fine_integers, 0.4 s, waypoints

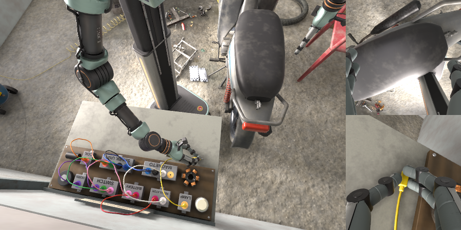R 422 -319 19, 67 38 -64, 70 -59 40, 4, tips 0 -11 145, 12 7 147, -12 13 148. L 501 327 221, 0 0 -100, 0 -100 0, 126, tips 0 75 145, 12 -74 147, -12 -74 147. Base. Camera 501 -447 844, -32 24 -91, 76 64 -10
42221,-31941,1889,24496,14188,13328,365,0,-1072,14511,1151,741,14685,-1152,1266,14765,50100,32696,22063,31402,-2,-24,12610,0,7515,14544,1151,-7408,14653,-1151,-7408,14653,0,0,0

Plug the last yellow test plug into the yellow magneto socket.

42090,-32081,1617,24535,14174,13255,0,0,1729,12890,1152,-1309,13543,-1151,-1357,13440,50160,32577,22084,31408,-3,-16,12610,0,7515,14544,1152,-7410,14652,-1151,-7410,14652,-9,13,2
